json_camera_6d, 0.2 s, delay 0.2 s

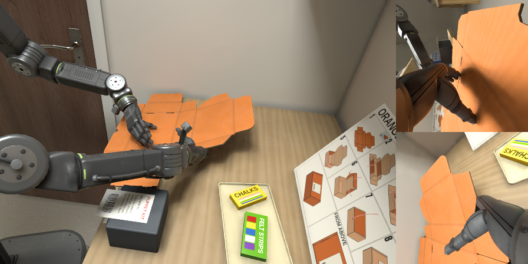R -17 20 828, -16 -46 87, 78 49 40, 81, tips 12 -11 103, 18 89 104, 3 90 105, -11 90 102, -24 88 86. L -157 15 917, 74 60 32, 8 -54 84, 81, tips 7 11 102, 16 -89 104, 3 -90 105, -11 -90 102, -24 -88 86. Base. Camera 1442, 7 -79 -60
{"right": {"position": [-0.017, 0.020, 0.828], "rotation": [0.609, -0.743, -0.278, 0.777, 0.488, 0.397], "gripper": 0.081, "thumb": [0.012, -0.011, 0.103], "index": [0.018, 0.089, 0.104], "middle": [0.003, 0.090, 0.105], "ring": [-0.011, 0.090, 0.102], "little": [-0.024, 0.088, 0.086]}, "left": {"position": [-0.157, 0.015, 0.917], "rotation": [-0.673, 0.589, 0.448, 0.080, -0.544, 0.835], "gripper": 0.081, "thumb": [0.007, 0.011, 0.102], "index": [0.016, -0.089, 0.104], "middle": [0.003, -0.090, 0.105], "ring": [-0.011, -0.090, 0.102], "little": [-0.024, -0.088, 0.086]}, "base": [0.000, 0.000, 0.000]}

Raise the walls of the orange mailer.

{"right": {"position": [-0.015, 0.020, 0.828], "rotation": [0.608, -0.744, -0.276, 0.778, 0.489, 0.395], "gripper": 0.081, "thumb": [0.012, -0.012, 0.103], "index": [0.018, 0.089, 0.104], "middle": [0.003, 0.090, 0.105], "ring": [-0.011, 0.090, 0.102], "little": [-0.024, 0.088, 0.086]}, "left": {"position": [-0.156, 0.025, 0.925], "rotation": [-0.678, 0.586, 0.445, 0.082, -0.540, 0.837], "gripper": 0.081, "thumb": [0.018, 0.010, 0.103], "index": [0.018, -0.089, 0.104], "middle": [0.003, -0.090, 0.105], "ring": [-0.011, -0.090, 0.102], "little": [-0.024, -0.088, 0.086]}, "base": [0.000, 0.000, 0.000]}
